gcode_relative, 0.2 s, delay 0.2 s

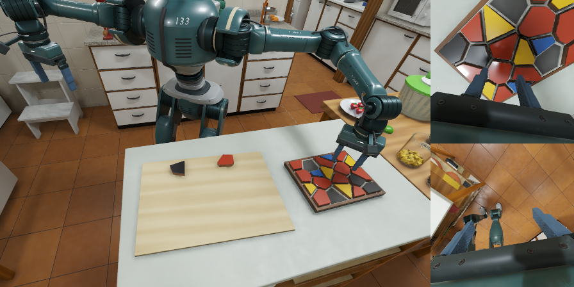R 385 -263 1082, 0 0 -100, 0 -100 0, 110. L 204 675 937, 1 1 -100, -22 -97 -1, 53. Base. Camera 792 432 1441, -68 -24 -69, -37 93 5

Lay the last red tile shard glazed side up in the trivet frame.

T2 G91 G1 X14.9 Y-45.9 Z3.3 A-0.3 B0.2 C0.7 S58.7
